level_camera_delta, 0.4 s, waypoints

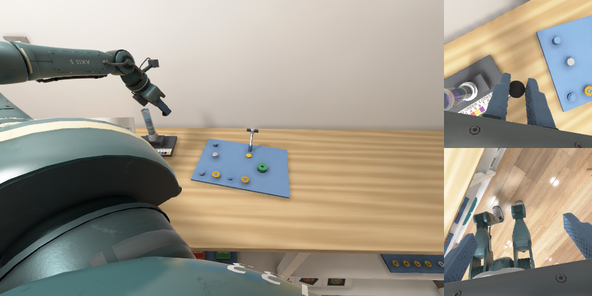R 377 159 19, 0 100 0, 69 0 -72, 110. L -208 344 593, 33 88 34, 73 -1 -69, 21. Base. Head 46 42. Camera 555, 0 67 74, 100 0 0

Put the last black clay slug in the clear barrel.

R500500500 L412493504500474501490 B500500500 E500500
